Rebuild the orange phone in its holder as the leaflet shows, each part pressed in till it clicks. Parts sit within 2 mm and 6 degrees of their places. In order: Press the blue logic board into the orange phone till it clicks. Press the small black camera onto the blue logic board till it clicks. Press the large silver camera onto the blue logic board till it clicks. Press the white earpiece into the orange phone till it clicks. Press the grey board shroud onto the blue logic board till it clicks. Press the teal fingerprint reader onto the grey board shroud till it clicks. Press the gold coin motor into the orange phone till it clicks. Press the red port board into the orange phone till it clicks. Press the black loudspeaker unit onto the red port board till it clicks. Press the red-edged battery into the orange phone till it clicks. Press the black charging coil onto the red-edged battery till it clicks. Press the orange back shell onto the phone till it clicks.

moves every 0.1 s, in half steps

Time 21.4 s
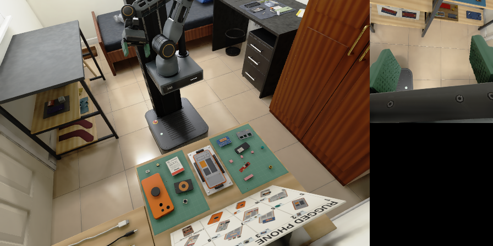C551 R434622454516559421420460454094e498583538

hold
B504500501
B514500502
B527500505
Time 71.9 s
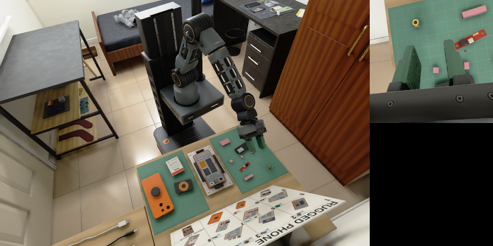C551 R561674349527566430407500464034e507590438

R574504548497494499500
R553514534
R528522516
R510518505
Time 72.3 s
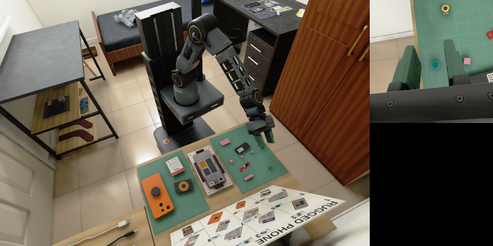C551 R573678357529565430408500462034e512591439

hold
hold
R500500500
R500502500500500500488
R500514500
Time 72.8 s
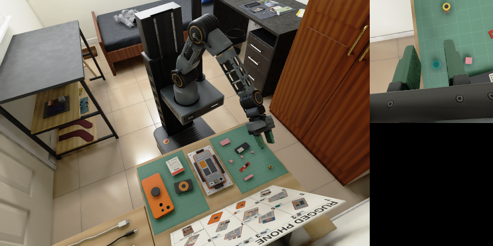C551 R573678357529565430408500462034e512591438

R497526499499500498500
R497528499
R498522501
R500512500
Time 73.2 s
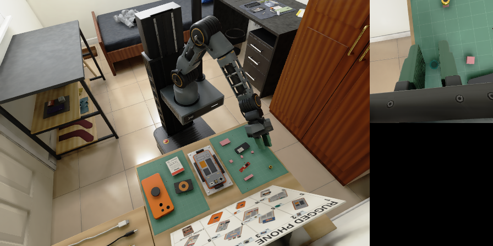C551 R573683357529564429408500462022e514593436

hold
R500500500
R500500500500500500478
hold
R500500500
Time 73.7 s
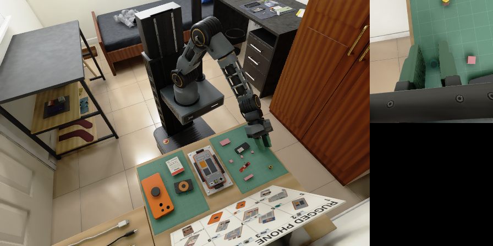C551 R573684357529565429408500462021e515593436

hold
hold
hold
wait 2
R497480499
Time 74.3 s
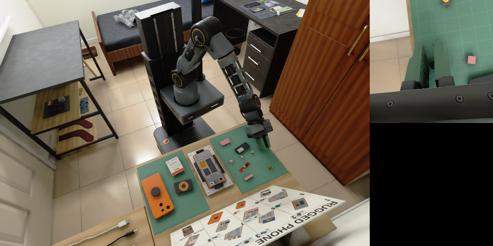C551 R573684357529565429408500462011e515593436

R490460495
R462458479503502501500
R435470462505506503500
R417486449508504504500
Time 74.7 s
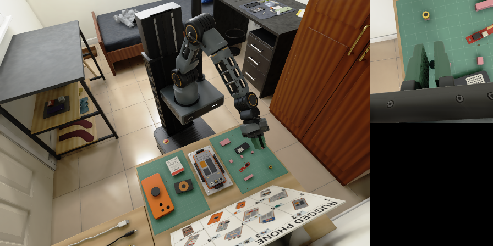C551 R563676351527567430407500464011e509590438

R412496446508500504500
R409500445505498503500
R407500445503496501500
R407500445499496498500
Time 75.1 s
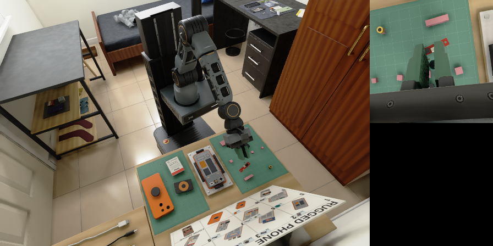C551 R544676340528569433408500462011e502590435

R407500445497496499500
R407498445495498497500
R408498447493502498500
R415504451493504498500
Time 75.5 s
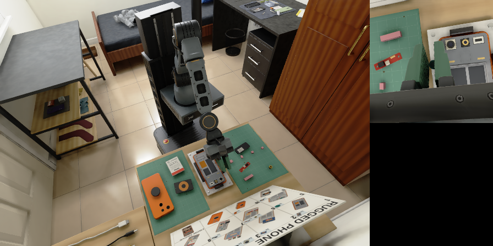C551 R524676328529566431408501461011e496591430

R430508459
R456516474498502501500
R479520488498502501500
R494516495
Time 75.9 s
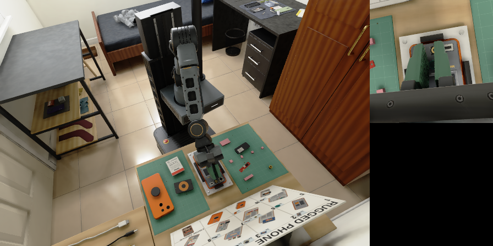C551 R516679324529565430407500462011e493593425

R497506499
hold
hold
R500502500
hold
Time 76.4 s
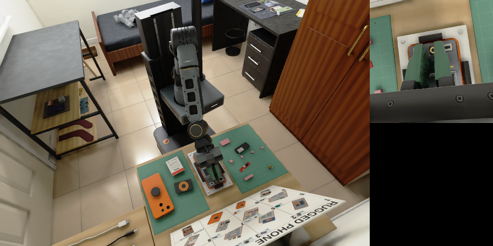C551 R516680324529565429407500462011e493594424

R501504502
hold
R502502499
R500502500500500500510
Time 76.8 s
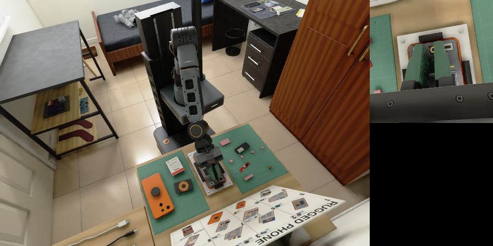C551 R516680324529565429407500462011e493594424

R500502500500500500507
hold
hold
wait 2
R500498500
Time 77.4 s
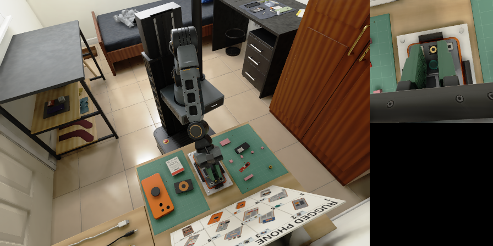C551 R516681324529565430407500462018e493594424

R500494500
R500490500
R500492500
R500496500
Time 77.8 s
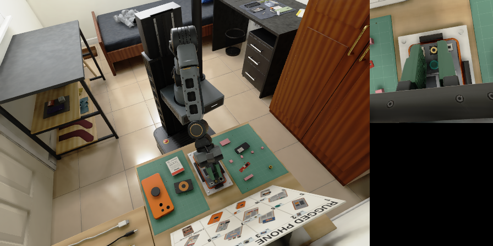C551 R516679324529565429407500462018e493593424

hold
R500500500500500500482
hold
hold
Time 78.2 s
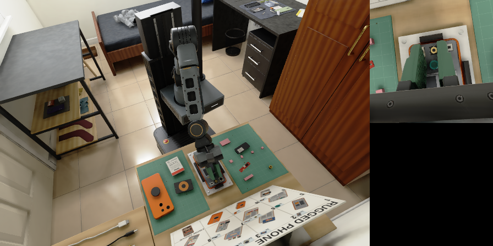C551 R516679324529565429407500462013e493593425

hold
hold
hold
hold
R500502500
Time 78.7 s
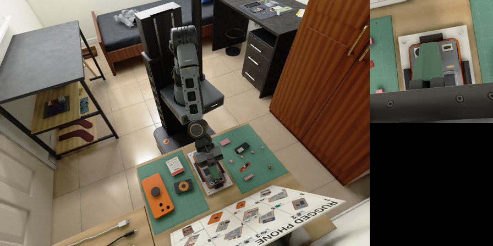C551 R516679324529565430407500462000e493593425

R500506500
R500510500
R499510498
R499512498
